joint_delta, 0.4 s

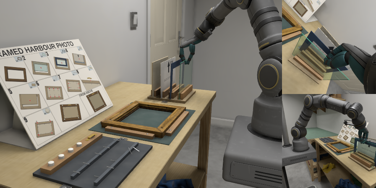R joints 45 27 -16 83 46 58 -79, 414 -365 160, 0 0 -100, 100 0 0, 0, tips 13 35 104, 18 43 105, 5 44 105. Torso joints 539. Base. Camera 114 805 352, 39 -88 -27, -91 -40 0

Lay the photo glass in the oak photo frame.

R454413497558459496558500t505533480i498478487m499488493 B500500500
